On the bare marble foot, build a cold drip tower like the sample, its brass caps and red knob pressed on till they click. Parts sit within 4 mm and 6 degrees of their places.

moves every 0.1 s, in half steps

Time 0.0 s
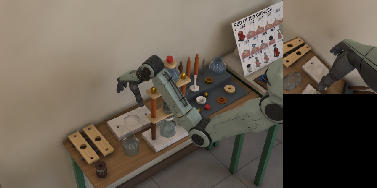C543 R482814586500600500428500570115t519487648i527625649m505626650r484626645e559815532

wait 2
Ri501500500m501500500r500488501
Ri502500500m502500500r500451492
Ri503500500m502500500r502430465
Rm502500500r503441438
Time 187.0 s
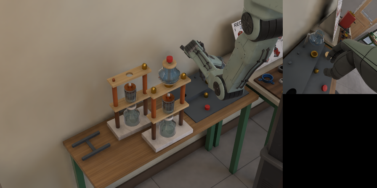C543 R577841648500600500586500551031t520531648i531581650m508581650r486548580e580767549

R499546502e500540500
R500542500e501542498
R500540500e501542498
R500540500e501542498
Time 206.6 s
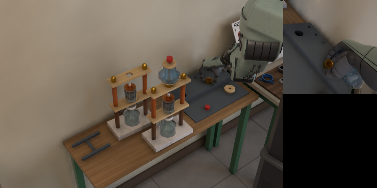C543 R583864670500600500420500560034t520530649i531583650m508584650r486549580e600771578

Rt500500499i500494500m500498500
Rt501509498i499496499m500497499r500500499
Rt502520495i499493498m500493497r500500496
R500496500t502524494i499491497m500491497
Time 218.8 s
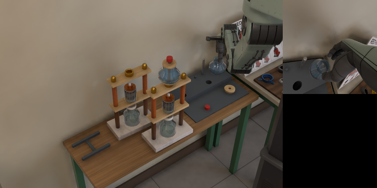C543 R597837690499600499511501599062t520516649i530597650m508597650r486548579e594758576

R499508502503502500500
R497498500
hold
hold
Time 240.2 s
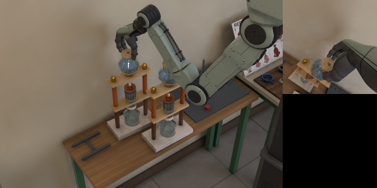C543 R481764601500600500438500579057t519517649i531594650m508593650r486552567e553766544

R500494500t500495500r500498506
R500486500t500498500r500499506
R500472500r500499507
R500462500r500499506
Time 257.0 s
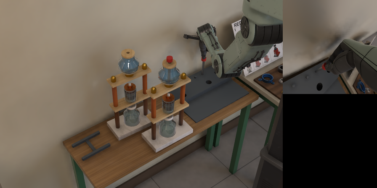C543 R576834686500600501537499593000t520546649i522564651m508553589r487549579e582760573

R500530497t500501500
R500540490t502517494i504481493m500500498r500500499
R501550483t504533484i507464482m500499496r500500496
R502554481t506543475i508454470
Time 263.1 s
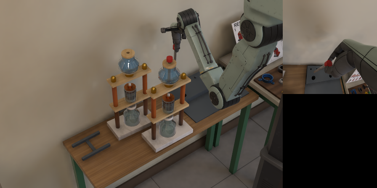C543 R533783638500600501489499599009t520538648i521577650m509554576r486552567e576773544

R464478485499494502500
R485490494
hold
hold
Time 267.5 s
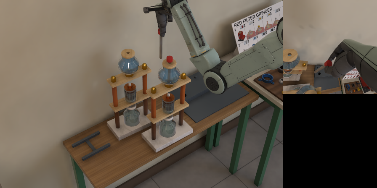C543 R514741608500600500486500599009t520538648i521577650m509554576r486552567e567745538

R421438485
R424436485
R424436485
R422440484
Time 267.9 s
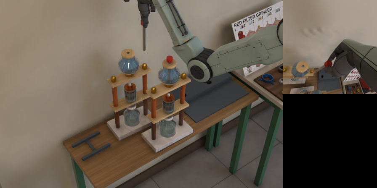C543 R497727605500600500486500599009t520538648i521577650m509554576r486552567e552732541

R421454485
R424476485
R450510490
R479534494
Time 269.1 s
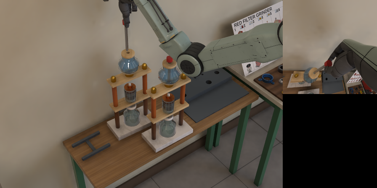C543 R481725602500600500486500599009t520538648i521577650m509554576r486552567e544726539

hold
hold
hold
hold
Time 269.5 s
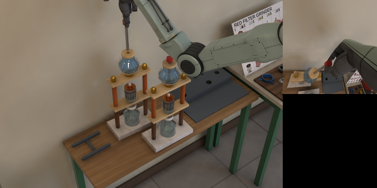C543 R481725602500600500486500599009t520538648i521577650m509554576r486552567e544726539

R501500498
R501502496503500500500
R502504494506500499500
R503504492506500502500t500512497i502486496
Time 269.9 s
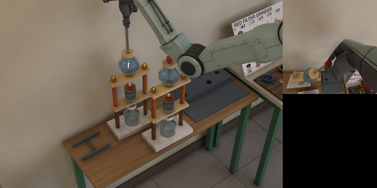C543 R481726601500600502486498599009t520538648i521577650m509554576r486552567e544727537

R500504493504500501500
R501504496503500500500
hold
hold
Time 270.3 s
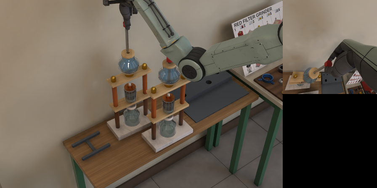C543 R482727600499600504486496599009t519537648i521576650m509554576r486552567e545729536

hold
hold
Rt502513496
R498500499
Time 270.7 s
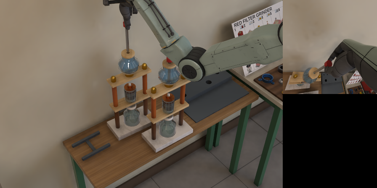C543 R482727600499600504486496599009t519537648i521576650m509554576r486552567e545729536

R498502499
R498504499
R500506500
R500506500
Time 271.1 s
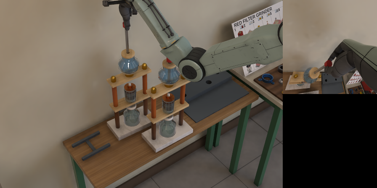C543 R481728600500600504486496599009t519537648i521576650m509554576r486552567e545729536

R500504500
R500502500502500501500
hold
hold
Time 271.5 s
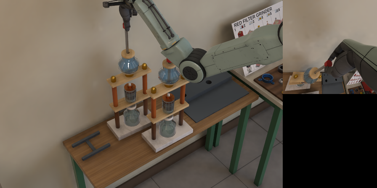C543 R481729600499600505486495599009t519537648i521576650m509554576r486552567e545730535

hold
R500514500498500499500
R500530500
R502548501
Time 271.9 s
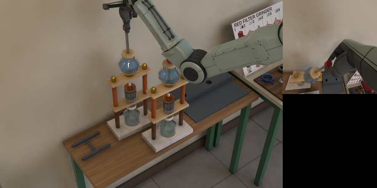C543 R481732600500600504486496599009t519537648i521576650m509554576r486552567e546731535

R502560501
R502566501
R501566498
R501560498
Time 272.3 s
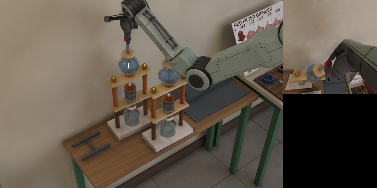C543 R481746601500600504486496599009t519537648i521576650m509554576r486552567e552737532

R500554500
R500540500t503513497
R500528500
R502522501499500502500
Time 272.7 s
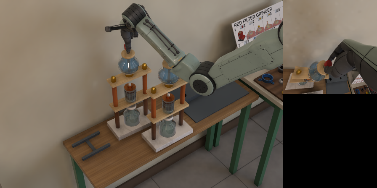C543 R481755601500600504486496599009t521537648i521576650m509554576r486552567e555741530

R502520501
R501510498
hold
hold
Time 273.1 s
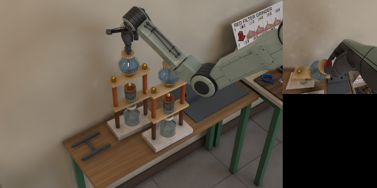C543 R482758600499600503486496599009t521537649i521576650m509554576r486552567e556742529

R500500500
Rt500510497i501490497
R500498500t500503499i500496499
Rt500499500i500501500
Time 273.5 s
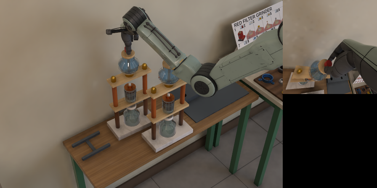C543 R481758601499600503486496599010t521536649i521577650m509554576r486552567e556742529

hold
R500498500i500501500
Rt500499500
Rt500497500i499502500
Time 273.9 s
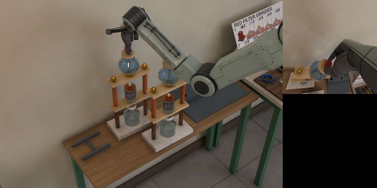C543 R481758600499600504486496599012t521535649i520579650m509554576r486552567e556742530

Rt500491500i499507500m500499504r500498503
R500498500t499489500i499510500m500500507r501497507
R500494500t499489500i499510500m500500507r501497508
R500486500m499500507r500498507
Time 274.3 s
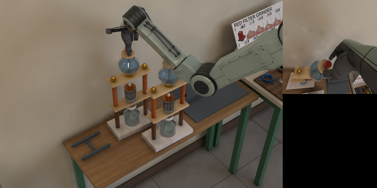C543 R481757601499600504486496599029t520523649i519590650m508554583r487549575e556741530

R500464500i500502500m499499506r500500505
R495446494t500499500m500499505
R476456469m500500502r500500502
R455476443m500500502
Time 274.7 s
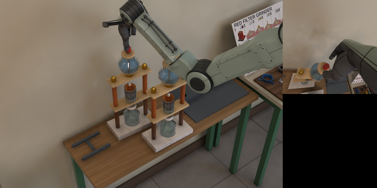C543 R478748596499600504486496599031t519521649i519591650m508553589r487549579e551738530

R442500428m500500501
R435516423
R437522424
R440520430
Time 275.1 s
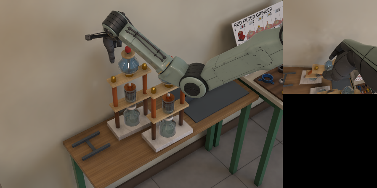C543 R464751579500600504486496599031t519521649i519591650m508553589r486548579e545736522

R452516441
R465512456
R483506477
hold
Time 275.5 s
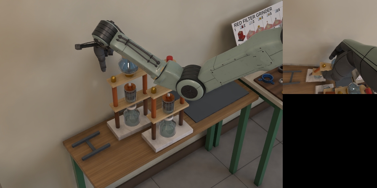C543 R457753571499600504486496599031t519521649i519591650m508553589r486548579e541734517

hold
hold
hold
hold
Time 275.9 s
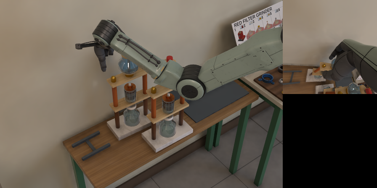C543 R458753572499600504486496599031t519521649i519591650m508553589r486548579e541734517

hold
hold
hold
hold
hold
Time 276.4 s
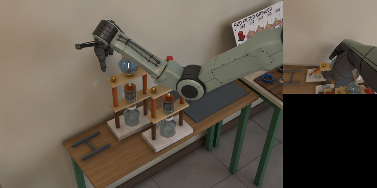C543 R458753572499600504486496599031t519521649i519591650m508553589r486548579e541734517

hold
hold
hold
hold
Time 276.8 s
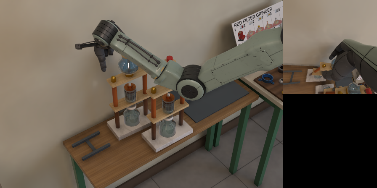C543 R458753571499600504486496599031t519521649i519591650m508553589r486548579e541734517

hold
hold
hold
hold
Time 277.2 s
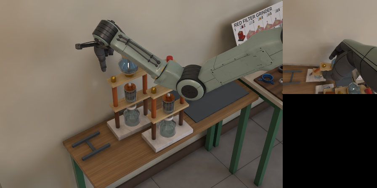C543 R458753572499600504486496599031t519521649i519591650m508553589r486548579e541734517

done
